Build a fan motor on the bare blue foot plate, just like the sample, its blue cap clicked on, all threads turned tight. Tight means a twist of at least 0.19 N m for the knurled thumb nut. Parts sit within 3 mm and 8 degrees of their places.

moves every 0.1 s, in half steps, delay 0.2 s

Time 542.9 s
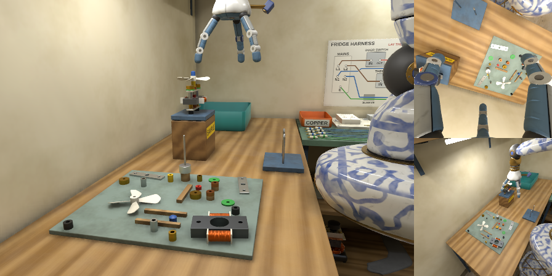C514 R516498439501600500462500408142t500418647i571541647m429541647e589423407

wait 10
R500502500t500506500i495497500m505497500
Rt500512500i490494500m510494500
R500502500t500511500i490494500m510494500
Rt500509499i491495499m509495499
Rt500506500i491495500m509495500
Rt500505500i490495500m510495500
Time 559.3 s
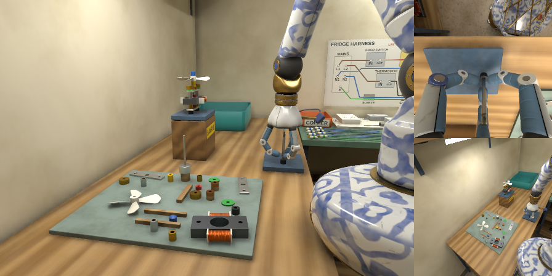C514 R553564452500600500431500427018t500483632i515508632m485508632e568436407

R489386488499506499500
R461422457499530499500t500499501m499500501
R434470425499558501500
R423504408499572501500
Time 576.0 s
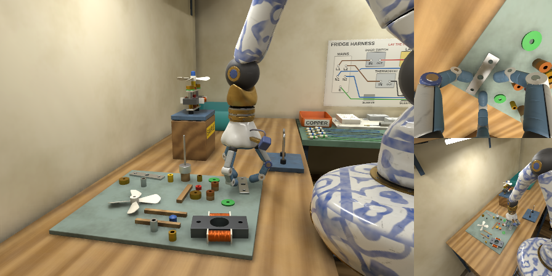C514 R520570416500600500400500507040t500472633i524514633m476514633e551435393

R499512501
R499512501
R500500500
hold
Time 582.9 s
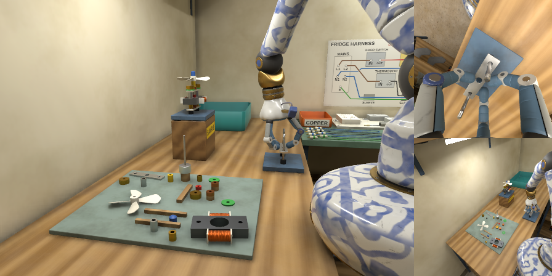C514 R553563460516599496404517522021t500476633i513509630m487509630e561440410

R500510500
hold
hold
R500500500
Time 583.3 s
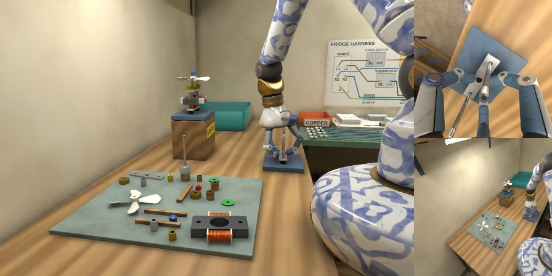C514 R553567461516599496404517522021t500476633i513509630m487509630e560443413

Rt500503498i502499500m498499500
Rt500499499i507502501m493502501
R500498500t500497499i511504502m490504502
R500496500t500496500i510504502m490504502
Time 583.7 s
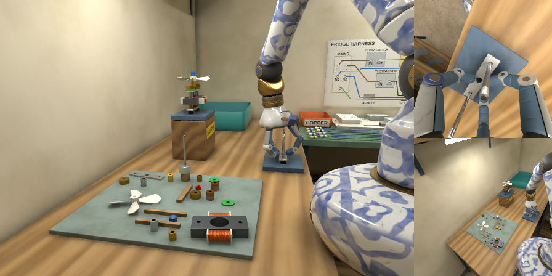C514 R553567460516599496404517522021t500476633i513509630m487510630e560443413

R500496500
R500496500t500499500m497501501
R501494501
R501488501
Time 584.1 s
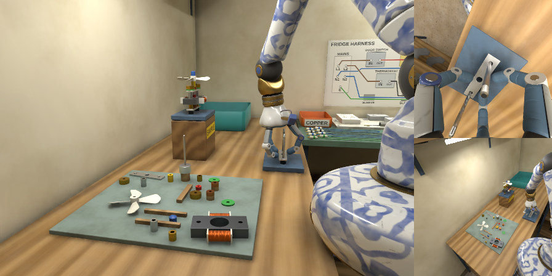C514 R553567460516599496404517522038t500472633i523513632m477513632e560443413

R500484500
R499482499
R501482499
hold
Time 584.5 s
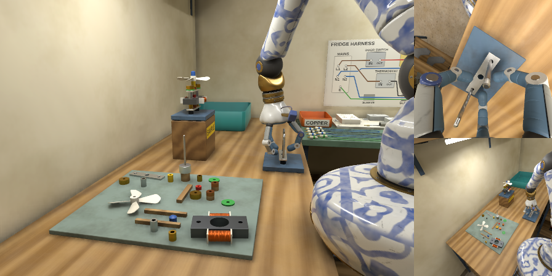C514 R553564461516599496404517522039t500473632i524514632m476513633e560441412

R500496500
hold
hold
R500484500t500504500i498499500m503499499
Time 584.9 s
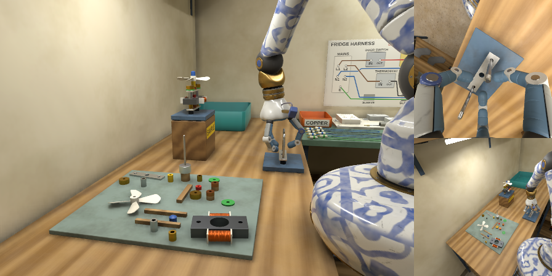C514 R553562461516599496404517522039t500473632i524514632m476513633e561440411

R497462497t500506500i496498500m505498499
R489432485m505498500
R479414471500500503500t500504500i496498500m504498500
R451436441500500506500t500498500i500499500m500499500
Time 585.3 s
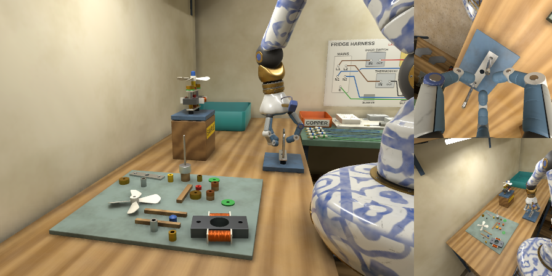C514 R553556460516599496404517523032t500477632i522512632m479512632e562438408

R428474414500500506500t500503498i494496497m506496497
R415504402501500507500t500500501i499499500m502499500
R415520399501500507500t500503499i495498498m505497498
R415526399500500508500t500508496i489494494m511494494
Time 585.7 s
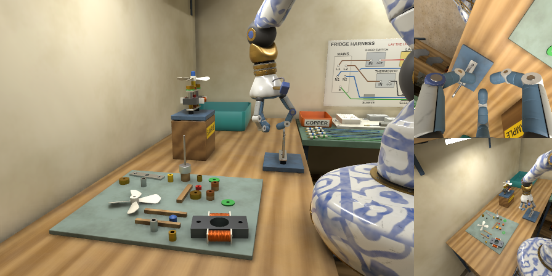C514 R541546446512599498403513522024t500479631i518510631m483510631e565431396

R415526399500500508500t500501499i499500500m501499500
R416526398501500510500t500498502i503502503m496502503
R418526399501498510500
R419528403501498510500
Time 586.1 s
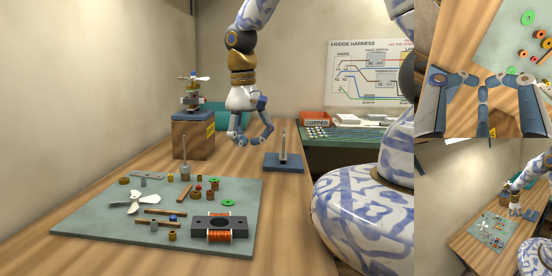C514 R524550427508600499403508523011t500484629i511506628m490506628e561429388

R424532412500500508500
R442540431m499501500
R459544453498500504500
R478536474
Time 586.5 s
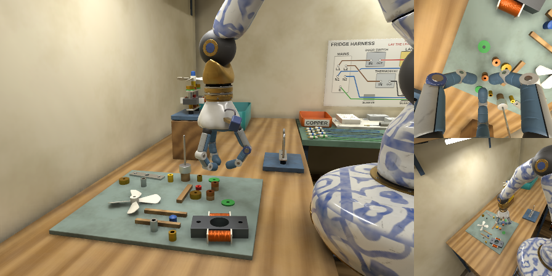C514 R506558404502600500403502522023t500480633i517510633m483509633e553431383

R491524487
R496514496
hold
hold
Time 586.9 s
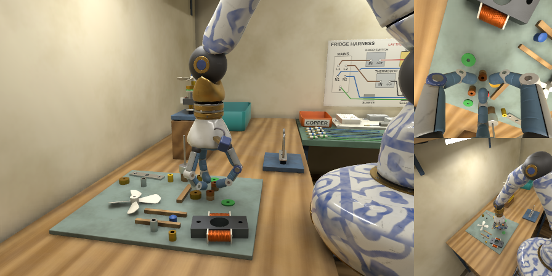C514 R501565399501600500402501522024t500480633i517510633m483510633e545435382

hold
hold
R501512501
R503522503
R503524503
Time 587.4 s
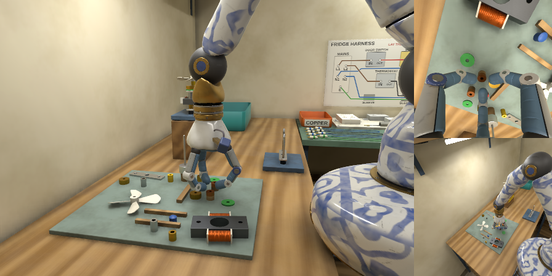C514 R501565399500600500402500522024t500480633i517510633m483510633e545435383

R501520501
hold
R500502500
hold
